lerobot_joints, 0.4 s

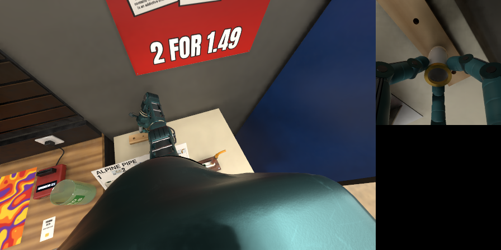R joints 3 40 45 37 -101 70, 563 42 91, 0 0 -100, 33 -94 0, 27, tips 0 -23 152, 19 11 151, -18 11 152. Torso joints 828. Base. Camera 92 -25 856, 46 -19 -87, -38 -93 0
{"j1.pos": 2.8, "j2.pos": 40.5, "j3.pos": 45.4, "j4.pos": 37.2, "j5.pos": -100.9, "j6.pos": 70.0, "grip.pos": 18, "thumb_x.pos": 0.0, "thumb_y.pos": -22.6, "thumb_z.pos": 151.5, "index_x.pos": 19.0, "index_y.pos": 10.9, "index_z.pos": 151.4, "middle_x.pos": -18.4, "middle_y.pos": 10.6, "middle_z.pos": 151.9, "t1.pos": 827.6, "forward.pos": 0.0, "left.pos": 0.0, "turn_left.pos": 0.0}

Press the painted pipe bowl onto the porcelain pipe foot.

{"j1.pos": 3.1, "j2.pos": 38.4, "j3.pos": 54.7, "j4.pos": 38.3, "j5.pos": -105.4, "j6.pos": 75.3, "grip.pos": 8, "thumb_x.pos": 0.0, "thumb_y.pos": 4.1, "thumb_z.pos": 136.9, "index_x.pos": -14.3, "index_y.pos": -7.6, "index_z.pos": 126.8, "middle_x.pos": 14.8, "middle_y.pos": -8.9, "middle_z.pos": 126.2, "t1.pos": 827.7, "forward.pos": 0.0, "left.pos": 0.0, "turn_left.pos": 0.0}
